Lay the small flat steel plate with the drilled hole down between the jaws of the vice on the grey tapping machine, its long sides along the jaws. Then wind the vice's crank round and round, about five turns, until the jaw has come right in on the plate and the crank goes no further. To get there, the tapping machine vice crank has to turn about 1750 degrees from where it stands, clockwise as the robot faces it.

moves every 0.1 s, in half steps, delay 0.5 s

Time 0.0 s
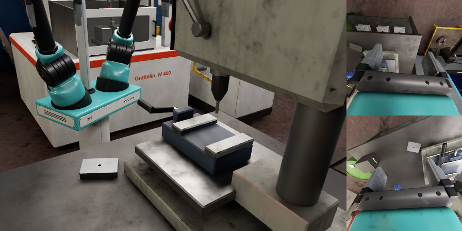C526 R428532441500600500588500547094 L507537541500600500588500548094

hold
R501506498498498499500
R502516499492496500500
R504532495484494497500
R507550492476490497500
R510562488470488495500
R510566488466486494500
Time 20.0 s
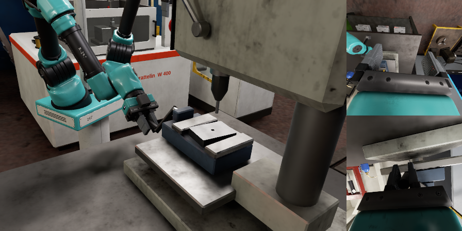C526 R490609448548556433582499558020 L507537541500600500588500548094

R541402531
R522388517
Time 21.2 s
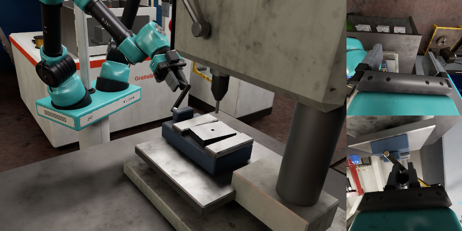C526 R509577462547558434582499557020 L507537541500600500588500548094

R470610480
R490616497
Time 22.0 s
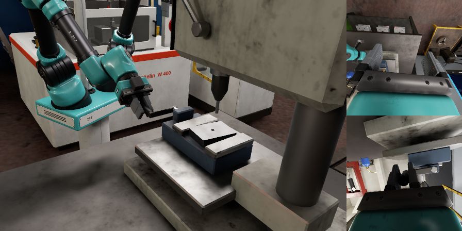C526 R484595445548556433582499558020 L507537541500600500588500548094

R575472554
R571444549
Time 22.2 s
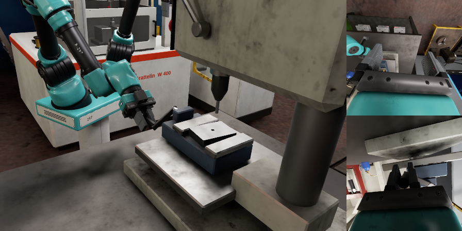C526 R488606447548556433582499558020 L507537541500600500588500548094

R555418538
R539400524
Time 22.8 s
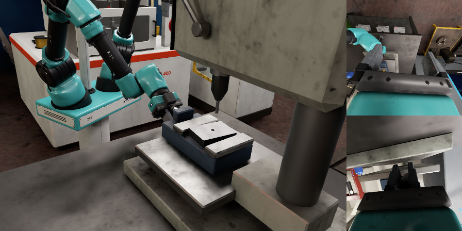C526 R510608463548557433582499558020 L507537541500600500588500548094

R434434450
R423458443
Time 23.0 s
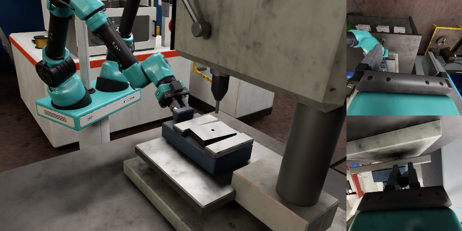C526 R514599466547558433582499557020 L507537541500600500588500548094

R420494440
R418522439
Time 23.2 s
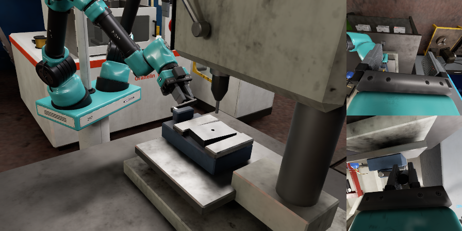C526 R514587466547558434582499557020 L507537542500600500588500548094

R428554449 L501500498
R438578456
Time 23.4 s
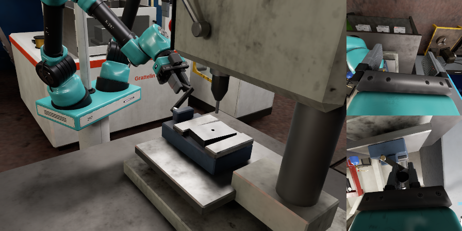C526 R509577463547558434582499557020 L507537542500600500588500548094

R457598470
R476610484
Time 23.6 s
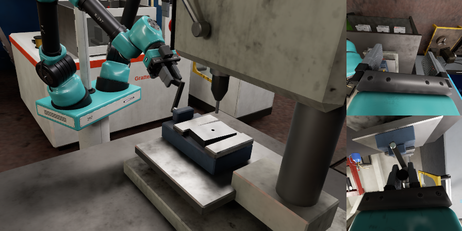C526 R502571457548558434582498557020 L507537542500600500588500548094

R499616502
R520614517 L500500500
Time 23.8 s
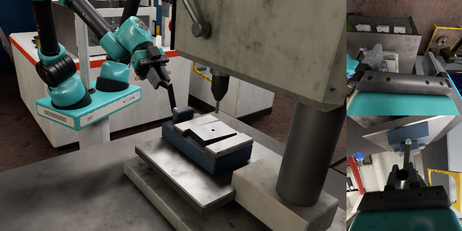C526 R493573451548557433582498557020 L507537542500600500588500548094

R542600534
R559582545 L500500500
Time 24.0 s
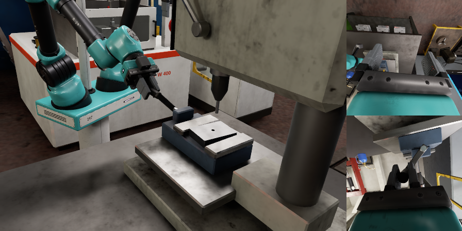C526 R488578448548557433582499557020 L507537541500600500588500548094

R573554554
R577526555
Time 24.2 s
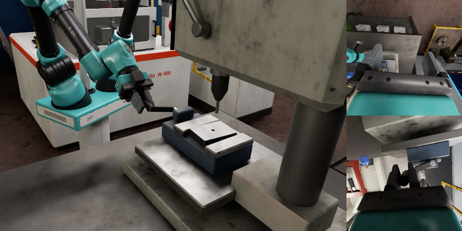C526 R484591445548556433582499558020 L507537541500600500588500548094

R579492556
R576462552
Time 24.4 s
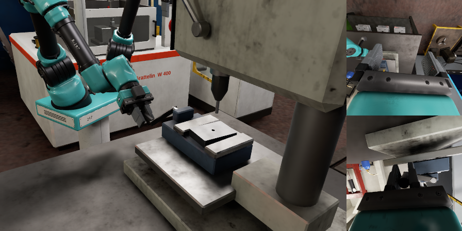C526 R486602446548556433582499558019 L507537541500600500588500548094

R566432545
R550412534
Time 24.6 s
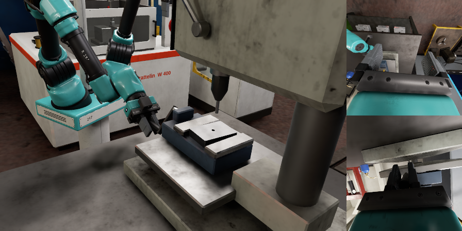C526 R490609449548556433582499558020 L507537541500600500588500548094

R530394520
R510386503
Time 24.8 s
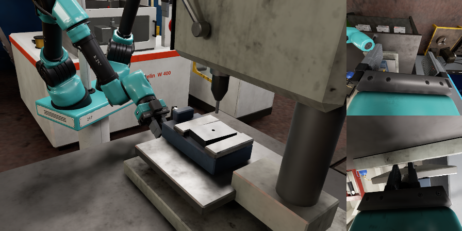C526 R500614456548557433582499558019 L507537541500600500588500548094

R486388485 L499500502
R465394470
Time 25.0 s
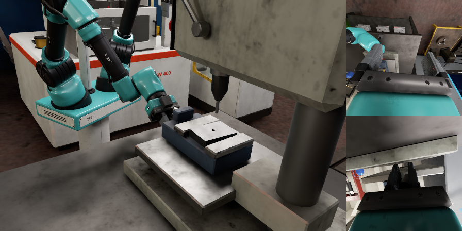C526 R508611461548557433582499557019 L507537541500600500588500548094

R445414456
R430438447
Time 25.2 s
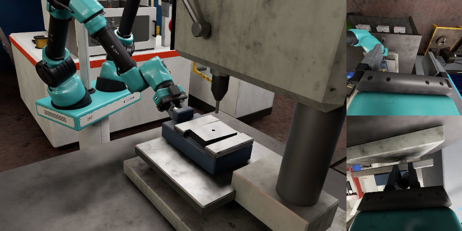C526 R512605464548557433582499558020 L507537541500600500588500548094

R420466440
R420496440
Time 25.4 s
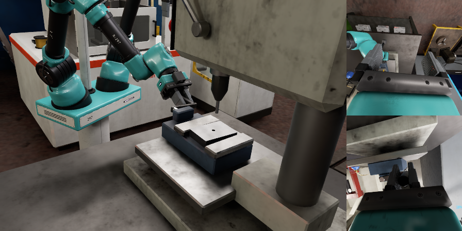C526 R515591466547558434582500557019 L507537541500600500588500548094

R421532442
R430560449
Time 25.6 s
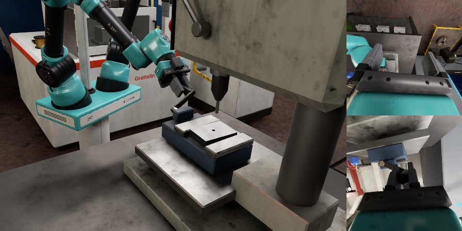C526 R511580464547558434582499557020 L507537542500600500588500548094

R445584462
R462602474
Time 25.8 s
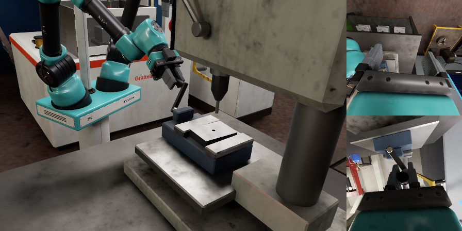C526 R504573459547558434582499557020 L507537541500600500588500548094

R486612491 L501500498
R506620506
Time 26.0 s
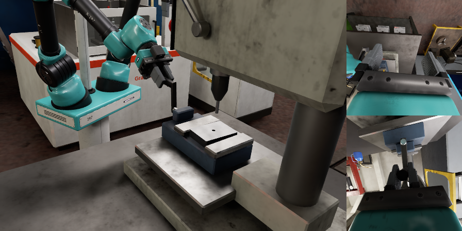C526 R496572453548558433582499557020 L507537542500600500588500548094

R528608523 L500500500
R548596535
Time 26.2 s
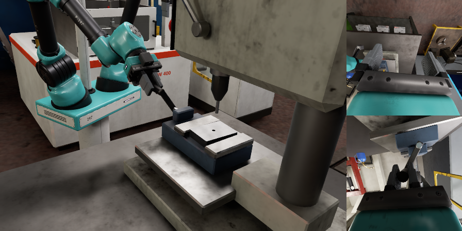C526 R489577448548557433582499557020 L507537542500600500588500548094

R563568546501500502500 L500500500
R573548554
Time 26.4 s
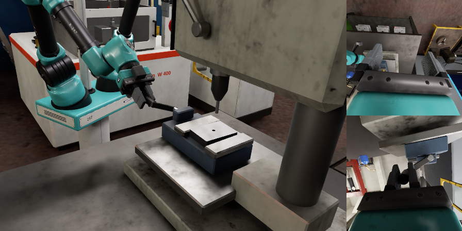C526 R485587445548556433582499558020 L507537542500600500588500548094

R570514551
R564494545
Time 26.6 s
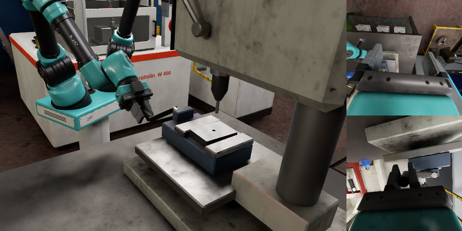C526 R485599445548556433582499558020 L507537541500600500588500548094

R548484534
R535482523
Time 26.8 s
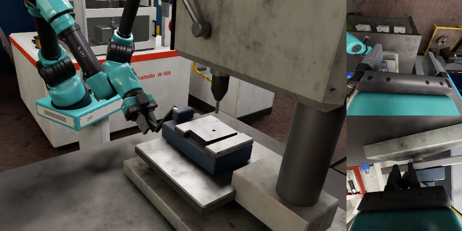C526 R490608448548556433582499558020 L507536541500600500588500548094

R519486512
hold
